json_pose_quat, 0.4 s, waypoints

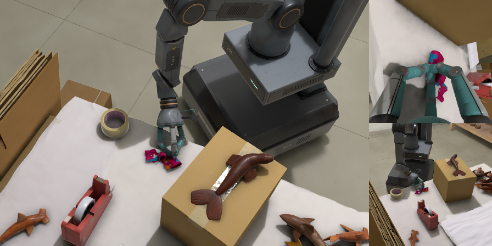R 537 203 413, 27 79 -55, 91 -1 43, 0, tips 0 -8 143, 4 1 141, -5 5 142. Camera 906 801 1708, -30 -45 -84, -89 46 7
{"arm": {"position": [0.537, 0.203, 0.413], "rotation": [0.167, -0.553, -0.684, -0.446], "gripper": 0.000, "thumb": [0.000, -0.008, 0.143], "index": [0.004, 0.001, 0.141], "middle": [-0.005, 0.005, 0.142]}}

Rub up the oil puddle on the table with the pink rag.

{"arm": {"position": [0.565, 0.207, 0.413], "rotation": [0.169, -0.554, -0.683, -0.446], "gripper": 0.020, "thumb": [0.000, 0.011, 0.130], "index": [-0.018, -0.010, 0.122], "middle": [0.019, -0.011, 0.121]}}
